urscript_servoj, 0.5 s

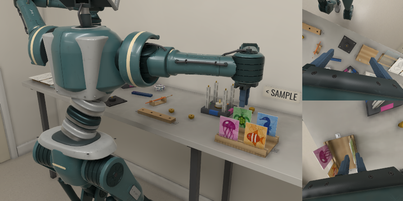R joints 110 87 -112 103 -90 88 -65, 379 -478 134, 0 0 -100, 99 -17 0, 20. L joints -24 130 38 118 126 -79 46, 367 255 285, 0 0 -100, 0 100 0, 110. Torso joints 375. Base. Camera -747 -707 562, 81 47 -35, 50 -87 -1
servoj([1.9191, 1.5209, -1.9572, 1.7919, -1.5648, 1.5317, -1.1370]) # right
rq_move(208) # right
servoj([-0.4129, 2.2749, 0.6575, 2.0586, 2.1947, -1.3874, 0.8035]) # left
rq_move(0) # left
set_torso([0.375])
set_base([0.000, 0.000, 0.0000])

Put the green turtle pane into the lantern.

servoj([1.8626, 1.5078, -1.9837, 1.7819, -1.5806, 1.4513, -1.1327]) # right
set_base([0.000, 0.000, -0.0001])
